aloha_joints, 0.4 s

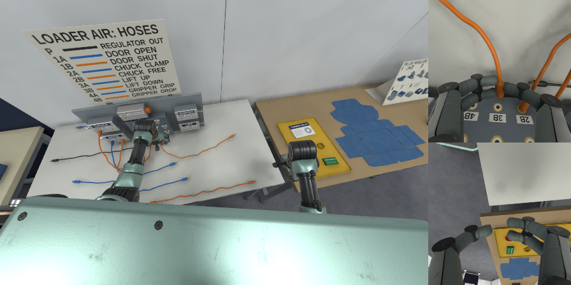R joints -9 13 118 -1 -106 -10, 371 -340 123, 6 -24 -97, 98 21 0, 22, tips 0 -20 129, 12 19 130, -12 19 130. L joints 11 13 81 8 -79 -73, 529 347 45, 22 8 -97, -33 94 1, 7, tips 0 13 129, 12 -11 130, -12 -12 131. Torso joints 862. Base. Camera 119 4 787, 50 3 -86, 6 -100 0
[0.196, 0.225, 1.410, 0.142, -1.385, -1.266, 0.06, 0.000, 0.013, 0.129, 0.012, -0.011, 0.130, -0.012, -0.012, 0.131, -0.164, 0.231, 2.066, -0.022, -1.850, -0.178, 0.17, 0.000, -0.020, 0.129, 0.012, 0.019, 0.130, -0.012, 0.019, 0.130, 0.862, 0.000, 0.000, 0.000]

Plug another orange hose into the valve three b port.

[0.222, 0.250, 1.355, 0.199, -1.351, -1.388, 0.00, 0.000, 0.000, 0.121, 0.012, -0.001, 0.124, -0.012, 0.001, 0.124, -0.164, 0.231, 2.066, -0.022, -1.850, -0.178, 0.18, 0.000, -0.020, 0.129, 0.012, 0.019, 0.130, -0.012, 0.019, 0.131, 0.862, 0.000, 0.000, 0.000]
